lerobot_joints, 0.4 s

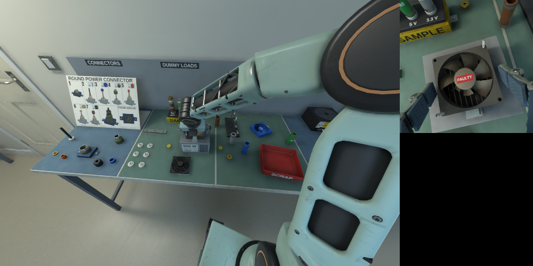R joints -10 23 48 118 -68 36 -95, 427 372 108, 50 19 -84, 36 -93 0, 107. Torso joints 303. Camera -6 166 590, 64 27 -72, 38 -92 0
{"j1.pos": -10.3, "j2.pos": 22.6, "j3.pos": 48.1, "j4.pos": 117.9, "j5.pos": -68.0, "j6.pos": 35.8, "j7.pos": -94.9, "grip.pos": 77, "t1.pos": 302.9}

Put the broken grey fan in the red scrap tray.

{"j1.pos": -10.3, "j2.pos": 22.7, "j3.pos": 48.1, "j4.pos": 117.9, "j5.pos": -68.1, "j6.pos": 35.7, "j7.pos": -94.8, "grip.pos": 59, "t1.pos": 302.9}
